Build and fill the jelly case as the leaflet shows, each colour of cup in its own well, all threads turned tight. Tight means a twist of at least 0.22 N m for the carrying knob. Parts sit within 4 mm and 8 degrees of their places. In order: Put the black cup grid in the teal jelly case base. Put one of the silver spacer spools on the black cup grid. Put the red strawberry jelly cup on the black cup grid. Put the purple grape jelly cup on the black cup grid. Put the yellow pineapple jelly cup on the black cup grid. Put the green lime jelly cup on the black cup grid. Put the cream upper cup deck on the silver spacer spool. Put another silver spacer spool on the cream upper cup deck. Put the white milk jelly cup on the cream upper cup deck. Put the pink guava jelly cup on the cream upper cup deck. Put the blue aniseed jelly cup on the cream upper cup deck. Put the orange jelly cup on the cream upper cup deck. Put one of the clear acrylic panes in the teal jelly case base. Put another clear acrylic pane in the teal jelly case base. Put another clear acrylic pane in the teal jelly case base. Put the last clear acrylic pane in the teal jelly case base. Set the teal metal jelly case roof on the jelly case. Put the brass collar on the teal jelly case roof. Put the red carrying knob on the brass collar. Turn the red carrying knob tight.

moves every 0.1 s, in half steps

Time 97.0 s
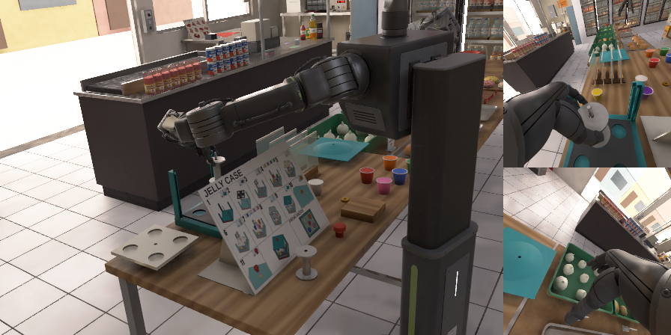C521 R620620760500600500437500578080t513490603i518589604m503590605r489590602l476588586e657556674 L461641616545589496489501401035t513493605i513428605m505462553r491464547l482465543e470585530

L500586498
L500584498
L500584496
L500574496
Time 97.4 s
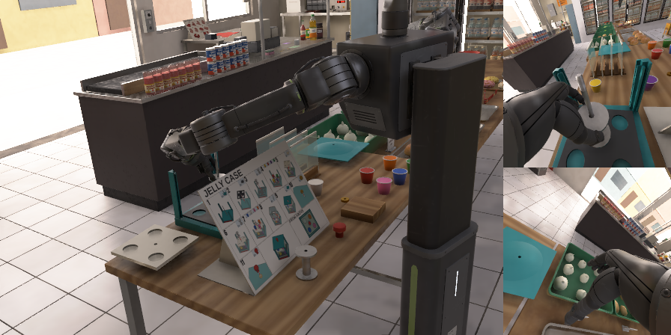C521 R620620760500600500437500578080t513490603i518589604m503590605r489590602l476588586e657556674 L461656616545589496489501401035t513493605i513428605m505462553r491464547l482465543e472591534

L502562496
L502542498
L500526498
L500512498
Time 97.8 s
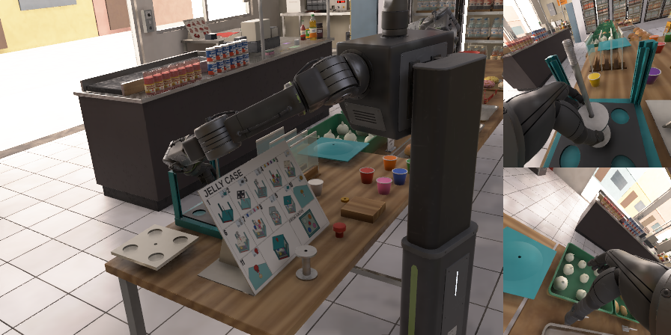C521 R620620760500600500437500578080t513490603i518589604m503590605r489590602l476588586e657556674 L461663616545589496489501401035t513493605i513428605m505462553r491464547l482465543e473596537

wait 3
Lt500495500i500505500
L500496498t501500500i500501500
Lt500501500i500499500
L500492498t500501500i500498500
